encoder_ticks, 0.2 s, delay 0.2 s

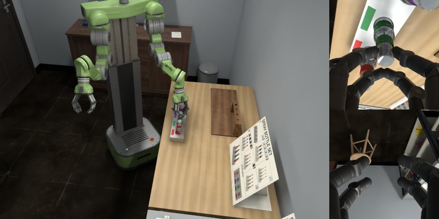R joints 32 -4 80 61 53 -138 -38, 520 -471 288, 43 -26 -87, 52 85 0, 40, tips 18 -28 146, 18 28 147, -18 28 146, -18 -28 146. L joints -12 16 65 26 34 -111 -53, 657 80 139, 28 -2 -96, 18 98 3, 15, tips 19 17 146, 18 -14 145, -18 -4 145, -18 5 145. Torso joints 741. Base. Camera 1704 -650 1254, -66 38 -65, 49 87 2
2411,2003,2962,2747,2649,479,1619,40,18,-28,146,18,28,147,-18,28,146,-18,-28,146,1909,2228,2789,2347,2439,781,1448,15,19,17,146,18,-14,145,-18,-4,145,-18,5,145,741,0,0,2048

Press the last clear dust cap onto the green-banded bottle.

2412,2002,2965,2747,2652,477,1620,40,18,-28,147,18,28,147,-18,28,146,-18,-28,146,1910,2224,2799,2347,2444,771,1453,0,19,-10,132,18,23,124,-18,29,121,-18,-29,121,740,0,0,2048
